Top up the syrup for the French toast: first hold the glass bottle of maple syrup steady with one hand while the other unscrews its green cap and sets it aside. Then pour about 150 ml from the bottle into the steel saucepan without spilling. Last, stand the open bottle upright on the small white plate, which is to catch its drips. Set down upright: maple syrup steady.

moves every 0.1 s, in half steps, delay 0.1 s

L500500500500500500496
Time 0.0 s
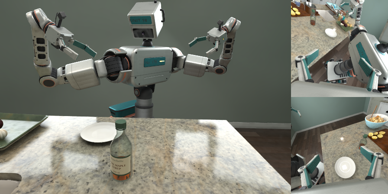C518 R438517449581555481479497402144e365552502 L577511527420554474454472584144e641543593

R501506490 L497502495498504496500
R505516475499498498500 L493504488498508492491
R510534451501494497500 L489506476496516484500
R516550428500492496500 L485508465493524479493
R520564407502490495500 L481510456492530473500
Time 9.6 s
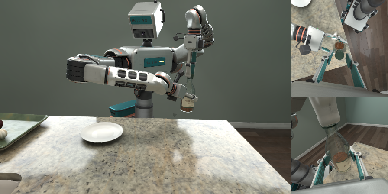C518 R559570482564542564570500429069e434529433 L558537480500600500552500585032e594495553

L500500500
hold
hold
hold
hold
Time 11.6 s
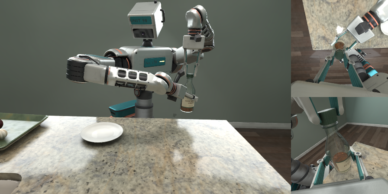C518 R559571482564542564570500429069e434529433 L558537480500600500400500506032e595501550

L500500500500364500500
L498500501500364500500e500500500
R500498500500500500500 L498500501500364500500
L498498501500364500500e497496499
L498498501500366500500
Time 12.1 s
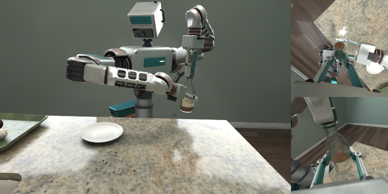C518 R559570482564542564571500429069e434529433 L558537480500600500437500422032e595502550

L500498500500366500500e498496501
L500498500500364500500e498496501
L500498500500364500500
L500496500500364500500e498496501
L498496501500364500500
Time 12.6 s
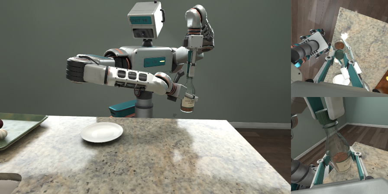C518 R559570482564542564571500429069e434529433 L558537480500600500525500403032e595501550

L498496501500364500500e498494501
L498496501500364500500
L500496500500366500500
L500494500500378500500
L500496500500396500500
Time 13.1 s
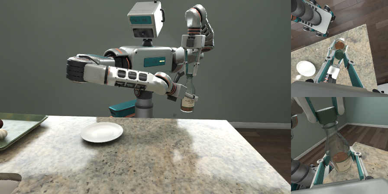C518 R559570482564542564571500429069e434529433 L558536480500600500589500455032e595501550

L500500500500432500500
L500500500500464500500
L500500500
L500500500500496500500
hold
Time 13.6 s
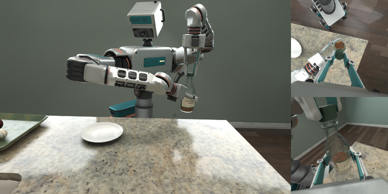C518 R559571482564542564570500429069e434529433 L558536480500600500600500501032e594502549

hold
L501482502
R496498497 L503464501
R489496483500506500500 L518456499500504500500
R478496464500516500500 L537466496500508500500
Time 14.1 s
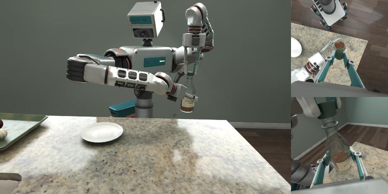C518 R559571481564542564570500429069e434529433 L559533480500600500600500501032e593499550

R460494435500528500500 L569494490500514500500
R447494410500536500500 L599522485500518500500
R436492394500542500500 L619544484500522500500
R431492385500546500500 L623556484500522500500
R429490381500548500500 L617572485499524498500
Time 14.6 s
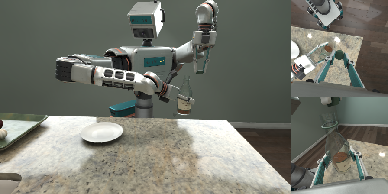C518 R552570469575542551556500417069e419530437 L572533478500600501600500492032e597499552

R428490380500550500500 L604588487499524498500
R428490380500548500500 L583608489499522498500
R428492380500548500500 L561624492500520500500
R428492380500548500500 L543634495500518500500
R426492379502548499500 L530638497500518500500
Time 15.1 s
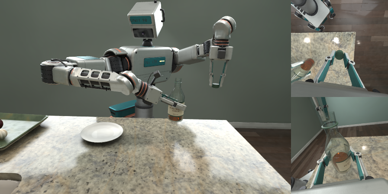C518 R536568442588542521523500403069e395537451 L593554476500600501597500475032e610514555

R426492379504548498500e444532553 L524640498497518499500
R426492379505546497500e453530548 L521640498497518499500
R426492379508546498500e462530543 L521638498498516501500
R426492379509544495500 L521632498500516500500
R426492379512542493500 L515620499500512500500
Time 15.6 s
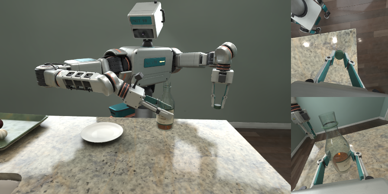C518 R522567418591541493490503401069e386543460 L598582475500600500593500463032e616532556

R426494379514538492500 L509606500
R426496379516536491500 L504582500
R424496380518536491500 L503560501
R425494381521534489500e495508507 L501540502
R425494381522532486500e502508499 L501528502
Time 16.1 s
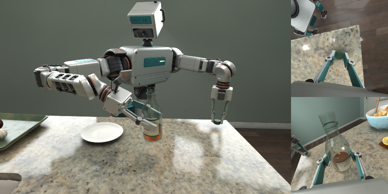C518 R507567393589538474466515407069e383544464 L600600475500600500591500459032e617542557

R425496381525530484500e509506491 L500518500
R424496380527530483500 L500510500500502500526
R425496381528528480500
R425496381528528480500 L500502500
R425498381528528480500
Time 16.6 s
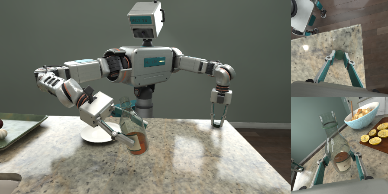C518 R493566372586535464452534419069e384544462 L600603475500600500591500459032e617544557

R425496381528528480500
R425496381528528480500
R425496381528526480500
R427498382528526480500
R431498389526524481500
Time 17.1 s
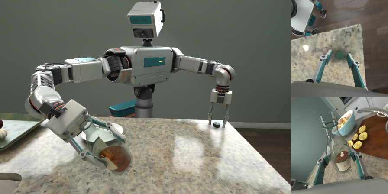C518 R478566348584531455446556438069e391540455 L600603475500600500591500458058e617544557

R442496409524522485500
R456496431517518489500
R474496460
hold
R497496495
